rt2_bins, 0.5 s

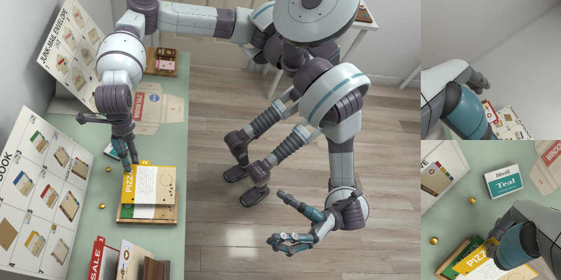R 789 33 901, 14 75 -65, -33 -58 -74, 0, tips 26 66 146, 30 80 156, 5 85 158. L 515 418 1033, 65 -76 8, -75 -65 -13, 119, tips 21 13 152, 30 -130 154, 6 -130 154. Base. Camera 928 509 1773, -41 -42 -81, -84 52 15

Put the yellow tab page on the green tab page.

0 137 145 122 136 133 121 254 128 128 128 128 128 128 128 128 128 128 128 128 128 128 128 0 128 128 128 128 128 128 128 128 128 128 128 128
